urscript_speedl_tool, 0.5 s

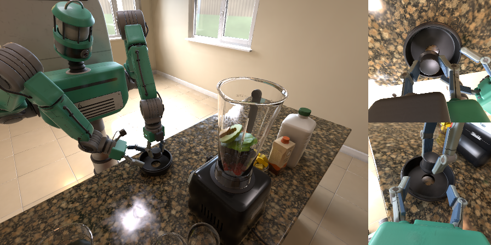R -178 564 593, 88 47 9, 10 0 -100, 80. L -118 544 603, 1 100 0, -76 0 -65, 41. Base. Camera 1537, 0 54 84, 100 -1 0

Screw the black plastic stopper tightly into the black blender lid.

speedl(in_tool([0.000, 0.000, 0.000, 0.00, 0.00, 0.00]), a=5) # right
rq_move(79) # right
speedl(in_tool([-0.002, 0.015, 0.054, 0.00, 0.00, 0.00]), a=5) # left
rq_move(187) # left
set_base([0.000, 0.000, 0.000])
